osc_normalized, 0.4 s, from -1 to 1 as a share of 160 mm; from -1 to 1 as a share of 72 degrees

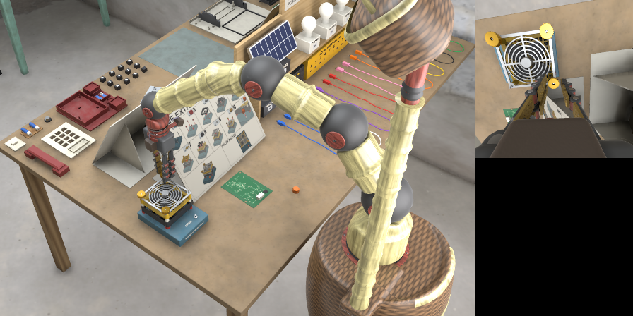R 733 112 939, 0 0 -100, 100 -8 0, 31. Base. Camera -290 1011 2323, 44 -56 -70, -78 -62 0

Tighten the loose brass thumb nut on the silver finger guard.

[-0.001, -0.002, 0.001, -0.001, 0.003, 0.523, 0.71, 0.000, 0.000, 0.000]
